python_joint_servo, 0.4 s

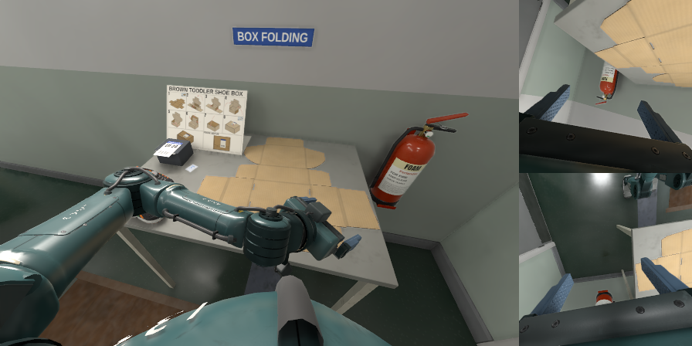R joints 10 120 -5 109 120 -86 14, 337 -443 306, 0 0 -100, 0 100 0, 110. L joints 67 19 -90 129 14 -70 68, 370 -111 186, 59 -64 -49, 74 68 0, 110. Torso joints 415. Base. Head 9 41. Camera 113 13 531, 74 11 -66, 15 -99 0
right.servo_j([0.182, 2.091, -0.091, 1.907, 2.090, -1.506, 0.246])
right.gripper.move(0.110)
left.servo_j([1.172, 0.331, -1.566, 2.257, 0.247, -1.218, 1.185])
left.gripper.move(0.110)
torso.move(0.415)
base.move(0.000, 0.000, 0.000)
head.move(0.151, 0.720)

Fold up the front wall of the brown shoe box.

left.servo_j([1.083, 0.346, -1.577, 2.317, 0.437, -1.589, 1.521])
